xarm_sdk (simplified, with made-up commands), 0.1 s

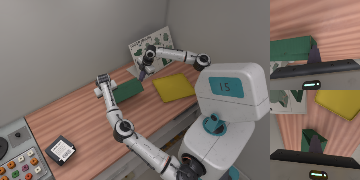R 643 -152 143, 19 12 -97, -97 18 -16, 0. L 689 109 140, 26 -20 -95, 28 95 -13, 0. Base. Camera 2 571 1108, 47 -48 -74, -72 -69 0
right.set_servo_cartesian([642.6, -151.9, 142.6, -170.6, 8.9, -99.1])
right.set_gripper_position(0)
left.set_servo_cartesian([688.8, 108.5, 140.1, -172.3, 17.5, 165.9])
left.set_gripper_position(0)
base.move(0.0, 0.0, 0.0)

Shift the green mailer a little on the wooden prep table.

right.set_servo_cartesian([644.8, -151.3, 142.9, -171.6, 8.9, -99.3])
left.set_servo_cartesian([690.8, 103.6, 142.7, -171.9, 16.2, 165.6])
base.move(0.0, 0.1, 0.0)
